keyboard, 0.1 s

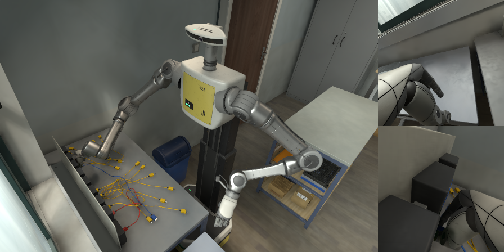R -629 1090 979, -22 96 -19, -65 0 76, 4, tips 16 37 134, 17 64 135, 7 49 68, -11 47 60. L 181 1028 612, -17 98 5, 30 0 95, 18, tips 15 -27 135, 16 -75 136, 7 -47 80, -11 -43 72. Base. Camera 1146, 3 61 79, 100 -4 0

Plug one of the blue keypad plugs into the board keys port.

R> d1 w1 x4 thumb -2 -18 7 index -3 18 7 L> x1
